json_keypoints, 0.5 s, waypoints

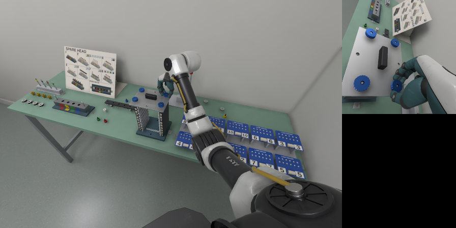R 607 -303 241, 0 0 -100, 94 35 0, 22, tips 15 28 124, 24 65 126, 6 65 125, -10 40 66, -21 40 59. Base. Head -28 45. Camera 68 -42 713, 62 -33 -71, -47 -88 0
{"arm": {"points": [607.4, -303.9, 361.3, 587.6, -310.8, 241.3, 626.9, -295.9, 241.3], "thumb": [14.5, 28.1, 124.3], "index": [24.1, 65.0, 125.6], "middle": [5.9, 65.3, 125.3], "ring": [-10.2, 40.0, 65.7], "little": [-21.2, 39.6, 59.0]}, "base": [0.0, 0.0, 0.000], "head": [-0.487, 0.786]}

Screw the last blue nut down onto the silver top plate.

{"arm": {"points": [607.1, -304.4, 361.4, 594.7, -305.7, 241.4, 618.7, -301.2, 241.4], "thumb": [17.7, 57.8, 113.2], "index": [21.5, 48.6, 120.6], "middle": [5.1, 51.2, 119.2], "ring": [-10.1, 39.9, 60.5], "little": [-20.4, 40.7, 54.8]}}
